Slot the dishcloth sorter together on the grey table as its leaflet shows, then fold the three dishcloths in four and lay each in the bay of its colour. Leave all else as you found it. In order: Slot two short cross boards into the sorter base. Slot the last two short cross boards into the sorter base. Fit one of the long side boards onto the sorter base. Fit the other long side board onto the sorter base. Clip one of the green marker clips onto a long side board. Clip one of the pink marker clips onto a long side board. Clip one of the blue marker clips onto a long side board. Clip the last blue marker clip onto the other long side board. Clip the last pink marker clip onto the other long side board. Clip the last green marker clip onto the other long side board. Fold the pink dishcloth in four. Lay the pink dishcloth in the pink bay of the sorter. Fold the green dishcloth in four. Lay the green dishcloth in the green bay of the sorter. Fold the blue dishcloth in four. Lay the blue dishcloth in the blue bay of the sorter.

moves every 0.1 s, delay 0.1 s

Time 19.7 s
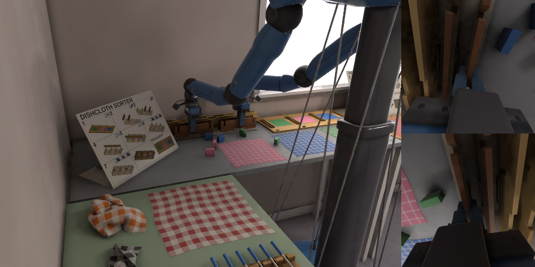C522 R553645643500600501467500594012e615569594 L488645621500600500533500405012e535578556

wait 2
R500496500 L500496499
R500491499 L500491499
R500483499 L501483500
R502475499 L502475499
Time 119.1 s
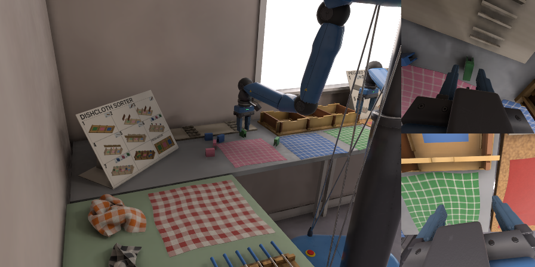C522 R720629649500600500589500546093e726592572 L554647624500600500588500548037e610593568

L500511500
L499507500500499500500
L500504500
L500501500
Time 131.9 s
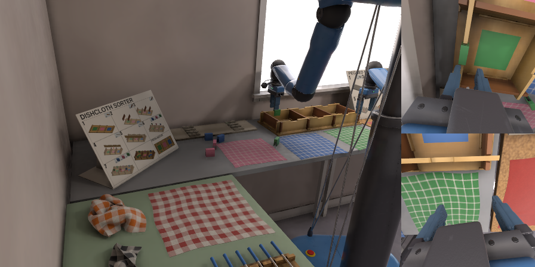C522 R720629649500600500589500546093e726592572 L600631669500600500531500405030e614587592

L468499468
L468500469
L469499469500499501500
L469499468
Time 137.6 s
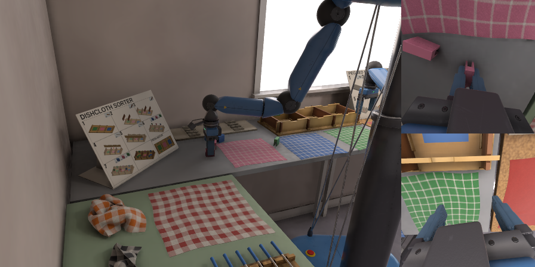C522 R720629649500600500589500546093e726592572 L510651567500600500515500401015e590589560

L501481500
L502474502
L508473509500499499500
L515477517500498499500
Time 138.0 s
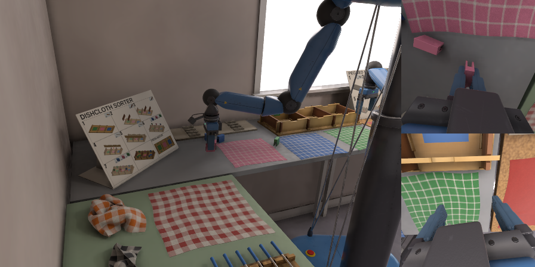C522 R720629649500600500589500546093e726592572 L510641568499600500515500401015e591589561

L521483524500497499500
L525487529500496499500
L526489531500495500500
L527490531500495500500
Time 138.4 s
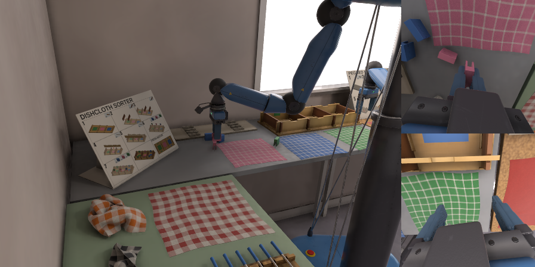C522 R720629649500600500589500546093e726592572 L522634581500600499522500402015e598591563

L527490531501495499500
L527490531501496499500
L527492531500497499500
L528495531500497499500
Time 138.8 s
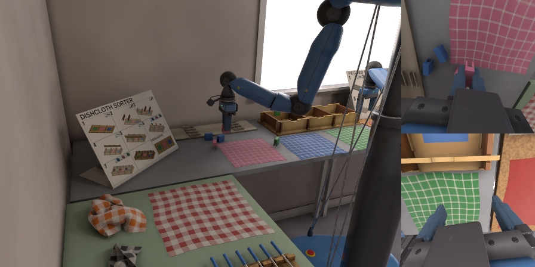C522 R720629649500600500589500546093e726592572 L532630592500600500527500404015e604592564

L529497531
L529498530501500500500
L529499530
L529499530
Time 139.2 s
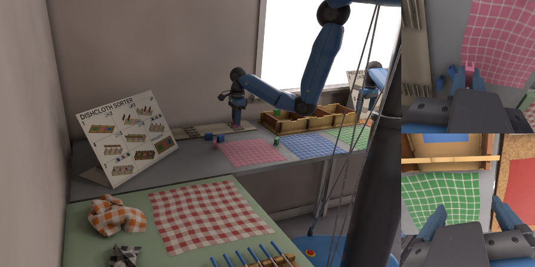C522 R720629649500600500589500546093e726592572 L545629606500600500529500404015e610593565

L529499530
L529499530
L529499530
L530499530
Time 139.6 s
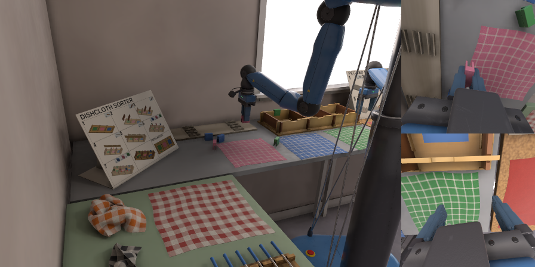C522 R720629649500600500589500546093e726592572 L558628619500600500529500404015e613593566

L530499531
L529499530
L529499530
L529499530
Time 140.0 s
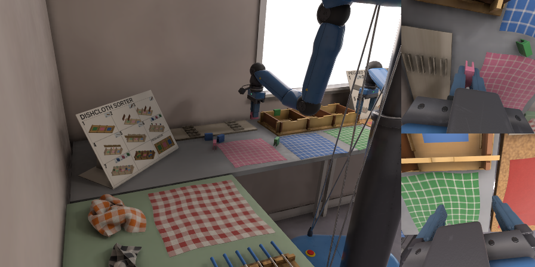C522 R720629649500600500589500546093e726592572 L571628632500600500529500404015e613593569

L529499531
L529499531
L529499530
L529498530
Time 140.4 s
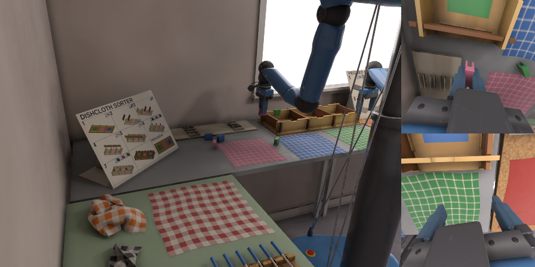C522 R720629649500600500589500546093e726592572 L585628646500600500529500404015e613592576

L529498530
L530499530
L530499530
L530499530
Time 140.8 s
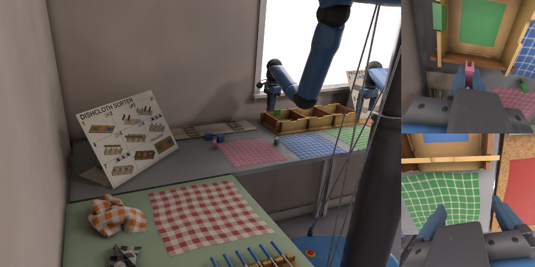C522 R720629649500600500589500546093e726592572 L598627659500600500529500404015e615590585

L531499528
L532499526
L534499523500499500500
L536499521
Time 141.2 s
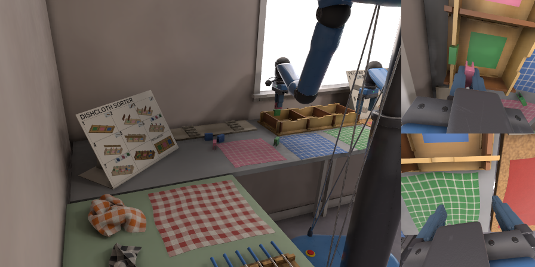C522 R720629649500600500589500546093e726592572 L614627672500600499530500404015e618586594

L537500520
L537500520
L537500520501499499500
L536500521
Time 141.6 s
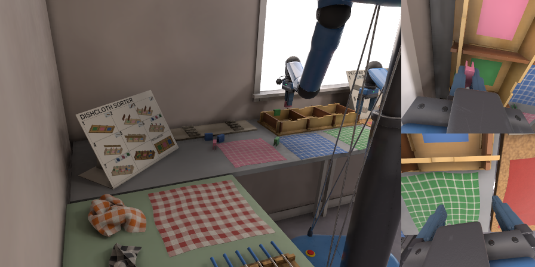C522 R720629649500600500589500546093e726592572 L628627679500600500530500405015e624582602

L536500521
L535501519500499500500
L529504516
L521507512
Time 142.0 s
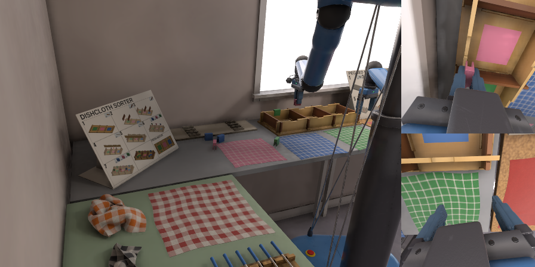C522 R720629649500600500589500546093e726592572 L644628688500600500532500405015e630576611

L513507507
L508505504
hold
hold
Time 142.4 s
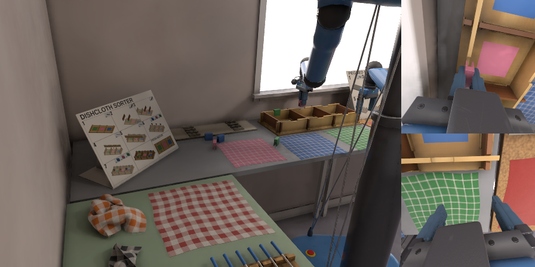C522 R720629649500600500589500546093e726592572 L649631691500600500532500405015e632574613

hold
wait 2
L500500500
L500501500
L500501501
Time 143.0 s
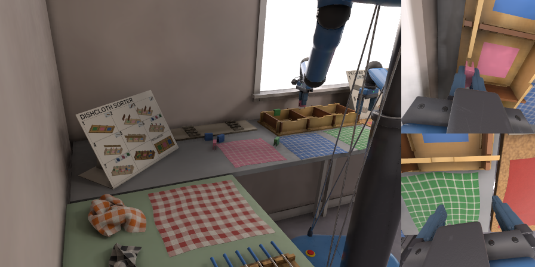C522 R720629649500600500589500546093e726592572 L649631691500600500532500405015e632574613

L500502501
L499504501
L499505500
L500505500
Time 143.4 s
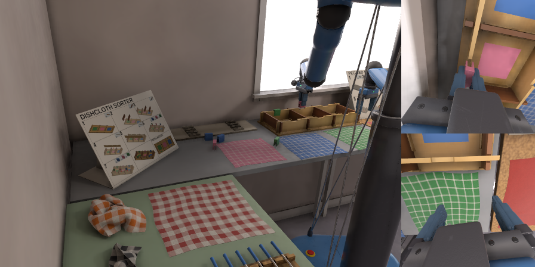C522 R720629649500600500589500546093e726592572 L649633691500600500532500405015e632574613

L500505500
L500505500
L500505500
L500505500
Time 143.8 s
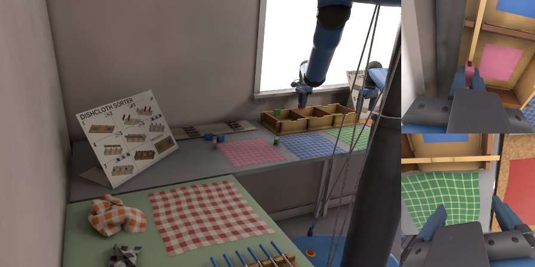C522 R720629649500600500589500546093e726592572 L649635691500600500532500405015e632574613

L500505500
L500505500
L500506500
L500505500
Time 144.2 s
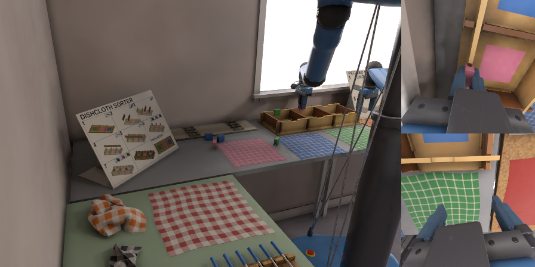C522 R720629649500600500589500546093e726592572 L649638692500600500532500405015e632574613

L500505499
L500505499
L500506500
L500505500
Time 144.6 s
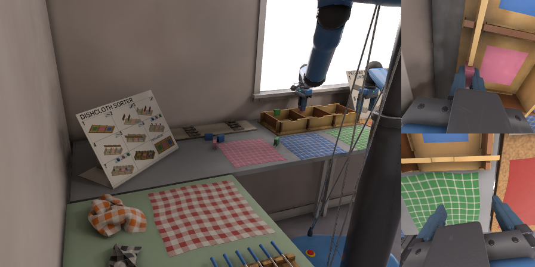C522 R720629649500600500589500546093e726592572 L649640692500600500532500405015e632573614

L500504500
L500505499
hold
L500506500
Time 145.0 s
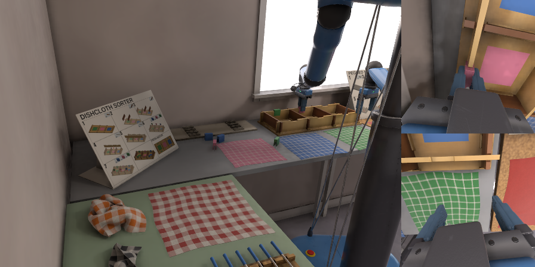C522 R720629649500600500589500546093e726592572 L649640691500600500532500405015e632573614

hold
L500501500
hold
hold
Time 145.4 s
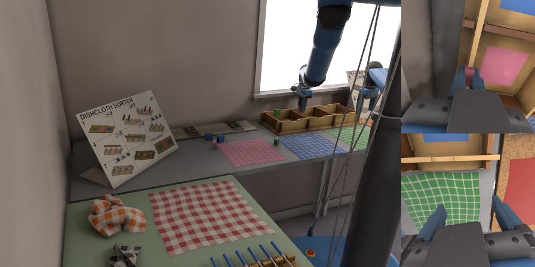C522 R720629649500600500589500546093e726592572 L649640692500600500532500405015e632573614

hold
hold
hold
L500501499500500500515
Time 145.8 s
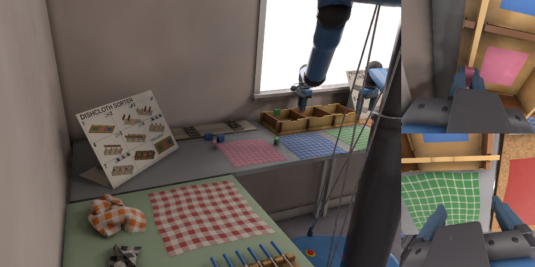C522 R720629649500600500589500546093e726592572 L649640692500600500532500405015e632573614

hold
hold
hold
hold
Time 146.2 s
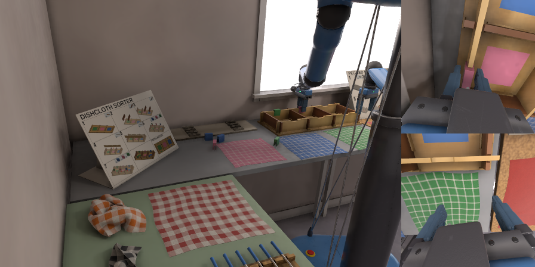C522 R720629649500600500589500546093e726592572 L649641691500600500532500405030e632574614

hold
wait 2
L500495500
L500489500
L498480498
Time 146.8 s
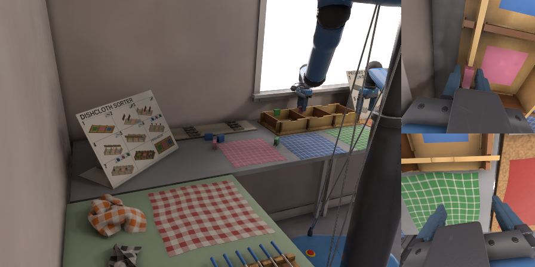C522 R720629649500600500589500546093e726592572 L649638691500600500532500405030e632574613

L495475495
L484480489
L473488483499501500500
L466494479
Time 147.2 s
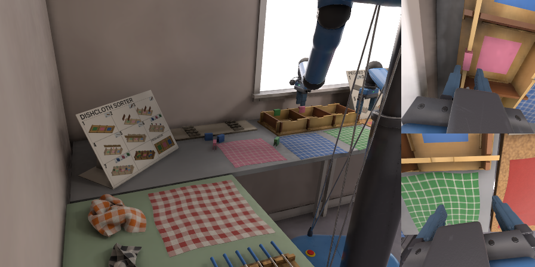C522 R720629649500600500589500546093e726592572 L642630687500600500531500405030e629578608

L463497477
L462499475
L462499475
L462499476
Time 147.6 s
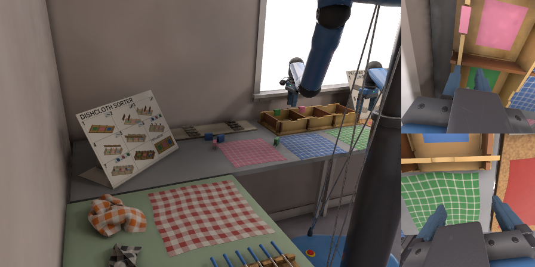C522 R720629649500600500589500546093e726592572 L626629677500600500531500405030e622584598

L462499476
L462499476
L462499476
L461500477500501500500
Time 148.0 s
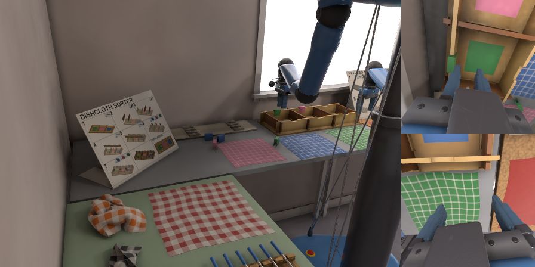C522 R720629649500600500589500546093e726592572 L609628666500600500531500405030e617588589

L461502478
L461502477500501501500
L461502477499502501503
L460502478
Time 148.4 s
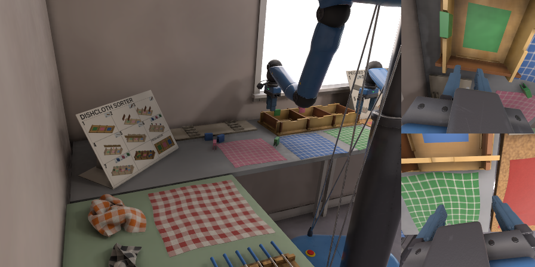C522 R720629649500600500589500546093e726592572 L591629657500600500529500404030e613590582

L461502478500501500500
L461502478500501500500
L461502479500501501500
L460502478500501501500
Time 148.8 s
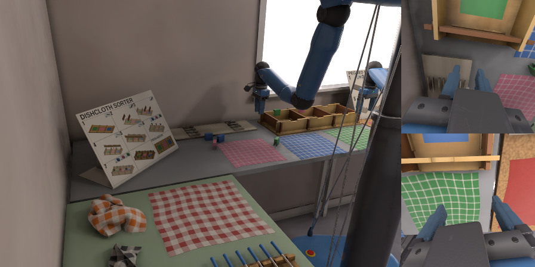C522 R720629649500600500589500546093e726592572 L574630648501600500527500404033e609591579

L461502478500502501500
L461502478
L461502478499501500500
L461502478499501500503
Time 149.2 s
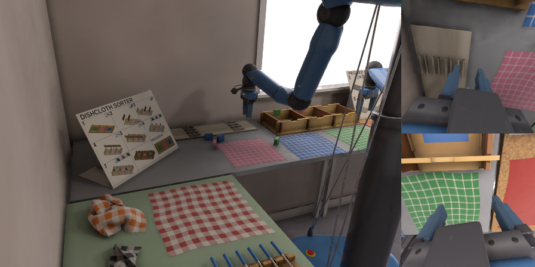C522 R720629649500600500589500546093e726592572 L556631638501600500525499403033e605590577

L460502479500501501500
L460502478500502501500
L461501478
L461501478500501500500
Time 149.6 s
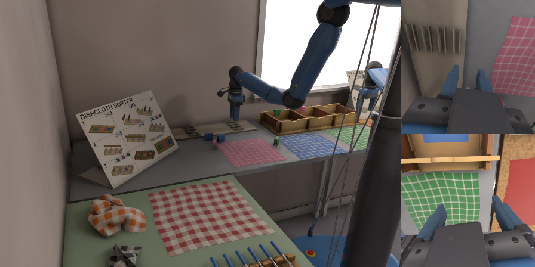C522 R720629649500600500589500546093e726592572 L537632627501600500523500403036e598589577

L461502478500501500500
L461502478500501501500
L461502478500502501500
L462503479
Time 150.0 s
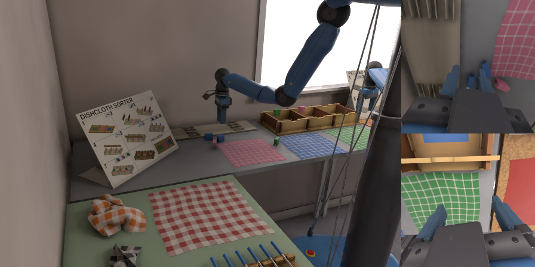C522 R720629649500600500589500546093e726592572 L521633619501600500521500402036e588586577

L465505481
L475509486500501501500
L486513492
L495512497
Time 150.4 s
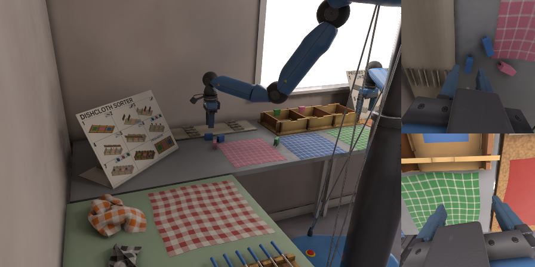C522 R719629649500600500589500546093e726592572 L510638613500600500519500402036e581583577

L498508499
L500504499
hold
L500500500
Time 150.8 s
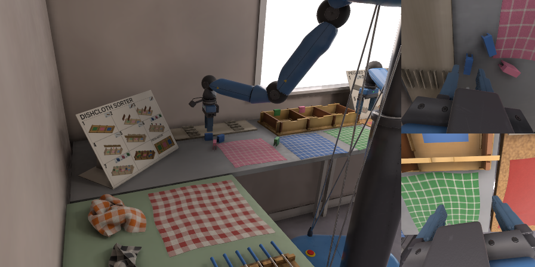C522 R720629649500600500589500546093e726592572 L510640613500600500519500402036e581583577

hold
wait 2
L500501500
L500504500
L500508500
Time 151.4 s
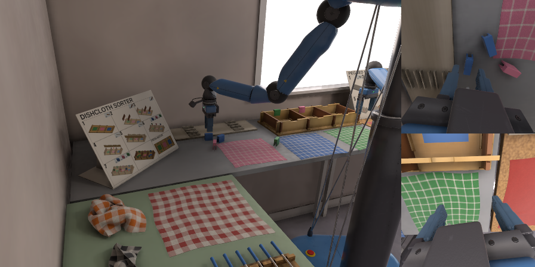C522 R720629649500600500589500546093e726592572 L510641613500600500519500402036e581583577

L500512500
L501515499
L501516500
L501514500
